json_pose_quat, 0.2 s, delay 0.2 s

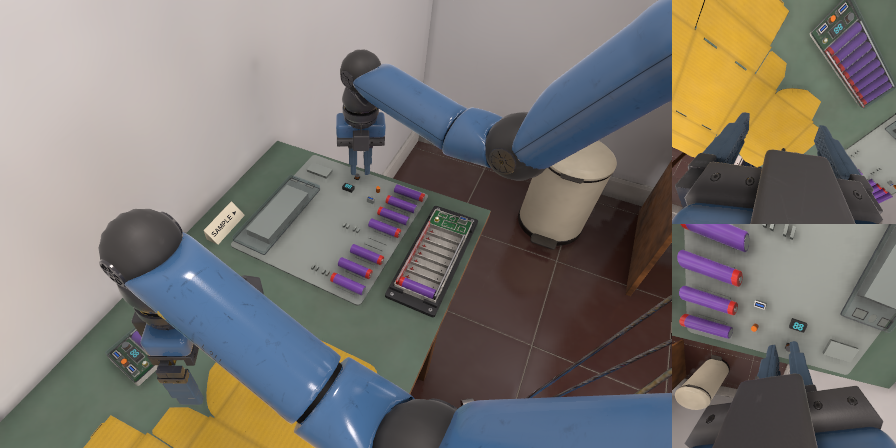R 532 -427 46, 0 0 -100, 94 35 0, 18. L 572 109 147, 0 0 -100, 33 -94 -1, 94. Camera 286 310 717, 26 -62 -74, -93 -35 -3
{"right": {"position": [0.532, -0.427, 0.046], "rotation": [0.002, -0.572, -0.820, -0.001], "gripper": 0.018}, "left": {"position": [0.572, 0.109, 0.147], "rotation": [0.003, -0.986, -0.168, 0.001], "gripper": 0.094}}

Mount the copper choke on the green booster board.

{"right": {"position": [0.538, -0.429, 0.043], "rotation": [-0.001, -0.567, -0.823, -0.002]}, "left": {"position": [0.571, 0.110, 0.148]}}
